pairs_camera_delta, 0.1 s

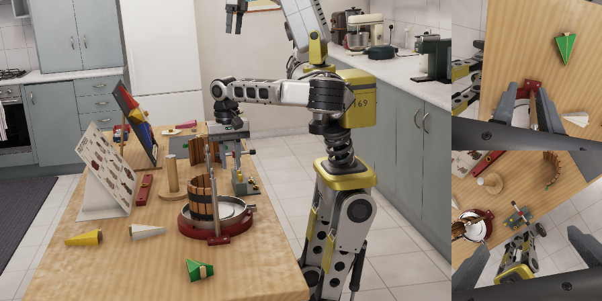R 30 -464 2162, -9 98 20, 31 -16 94, 110. L 15 35 1535, 8 95 29, -99 10 -6, 27. Base. Camera 776, -8 -95 -29

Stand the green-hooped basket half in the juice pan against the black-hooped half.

R: position x=+6 y=+12 z=+62 rotation rx=-2.5 ry=+7.9 rz=+4.2 | L: position x=+0 y=-1 z=+0 rotation rx=-0.1 ry=+0.0 rz=+0.0 | base forward=+0 left=+0 turn_left=+0.0
